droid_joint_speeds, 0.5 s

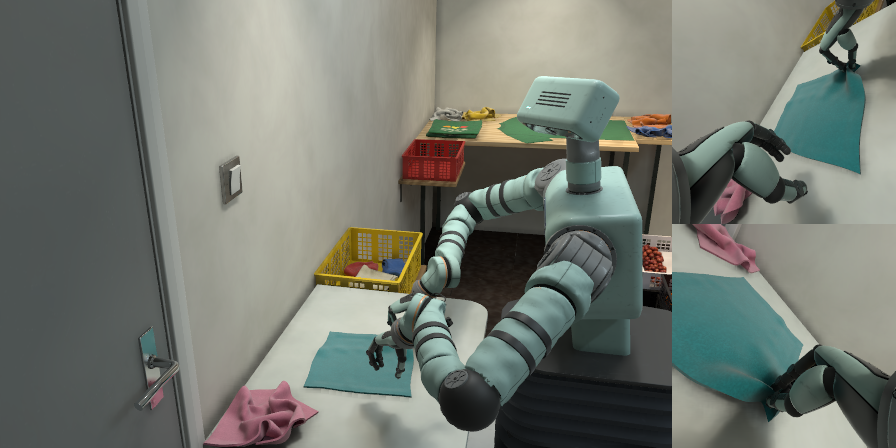R joints 59 46 -81 119 44 -93 120, 429 -97 145, 4 0 -100, 100 7 4, 2, tips 13 27 105, 18 41 105, 3 42 104. L joints 40 62 -54 132 51 -75 74, 406 150 204, 3 -3 -100, -89 45 -4, 37, tips 13 -14 105, 18 -64 105, 3 -65 105. Torso joints 243. Base. Camera 153 1308 997, 28 -89 -36, -96 -28 -3

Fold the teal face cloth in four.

[-0.02, 0.14, -0.01, 0.05, -0.07, 0.16, -0.11, 1.00, 0.000, 0.000, 0.000, 0.000, 0.000, 0.000, 0.000, 0.000, 0.000, 0.02, -0.09, -0.02, -0.01, -0.01, -0.14, 0.12, 0.54, 0.000, 0.000, 0.000, 0.000, 0.000, 0.000, 0.000, 0.000, 0.000, 0.000, 0.000, 0.000, 0.000]
